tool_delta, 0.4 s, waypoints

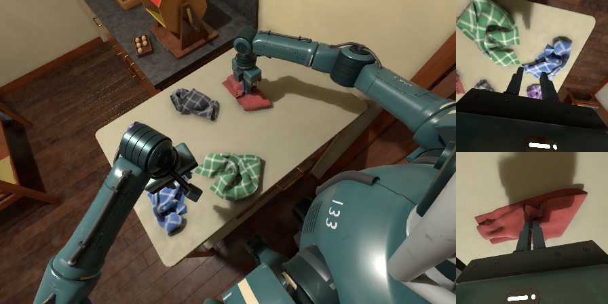R 14 638 572, 0 100 -1, 57 -1 -82, 6. L -165 491 167, -6 99 8, -83 0 -56, 35. Base. Camera 1505, -8 90 43, 100 9 0

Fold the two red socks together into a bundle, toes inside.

R500500500500500501510 L500500500 B500500500
